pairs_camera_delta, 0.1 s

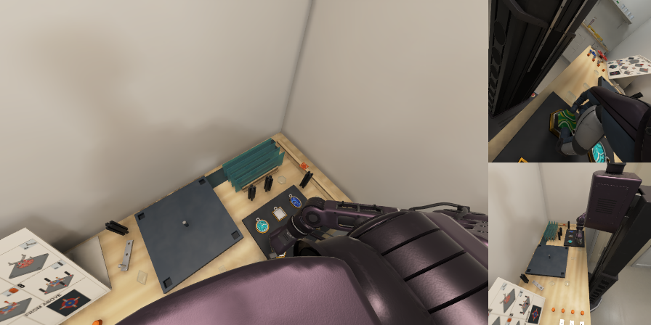R 114 279 616, 0 53 85, -83 48 -30, 17, tips 14 18 91, 14 59 92, 5 37 54, -8 35 49, -18 34 44. Base. Camera 1554, 0 -53 -85

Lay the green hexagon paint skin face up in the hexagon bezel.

position x=+0 y=+1 z=+1 rotation rx=+0.0 ry=-0.1 rz=-0.1 grip=-15 thumb thumb_x=+0 thumb_y=+5 thumb_z=-2 index index_x=+1 index_y=-6 index_z=-2 middle middle_x=+0 middle_y=+0 middle_z=+0 ring ring_x=+0 ring_y=+0 ring_z=+0 little little_x=+0 little_y=+0 little_z=-1 | base forward=+0 left=+0 turn_left=+0.0
